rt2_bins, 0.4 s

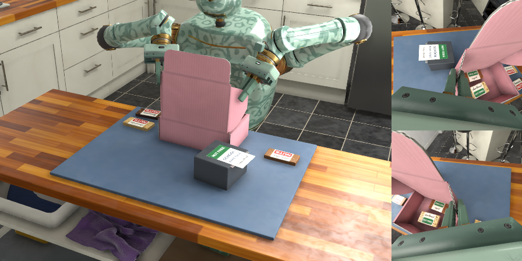R 578 55 200, 59 45 -66, 61 -79 1, 7. L 533 314 200, 70 -22 -67, -30 -95 1, 7. Base. Camera 1679 939 774, -73 -50 -47, -57 82 1

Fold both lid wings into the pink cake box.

0 122 110 128 128 129 160 206 116 143 128 129 127 96 206 128 128 128
